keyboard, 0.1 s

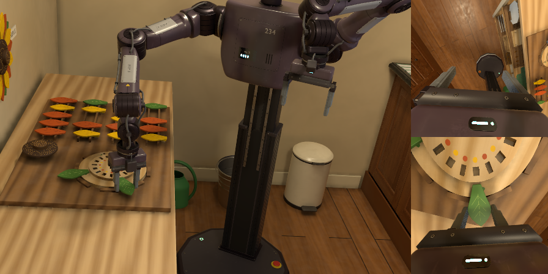R -163 929 1389, -1 100 0, 90 1 44, 52. L 333 559 1304, 0 100 0, -93 0 37, 110. Base. Camera 980, 5 46 88, 99 -10 0

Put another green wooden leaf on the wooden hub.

R> f2 x11
